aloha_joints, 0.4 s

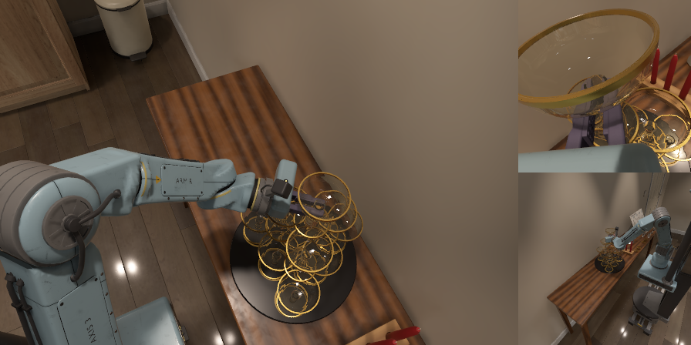R joints -80 31 -45 123 -104 70 -52, 499 180 323, 79 -60 -12, -60 -80 -1, 9. Torso joints 494. Camera 248 -12 980, 25 41 -88, 90 -43 6
[-1.402, 0.548, -0.778, 2.142, -1.816, 1.214, -0.912, 0.13, 0.494]

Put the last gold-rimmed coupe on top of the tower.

[-1.402, 0.546, -0.779, 2.145, -1.818, 1.214, -0.909, 0.39, 0.494]
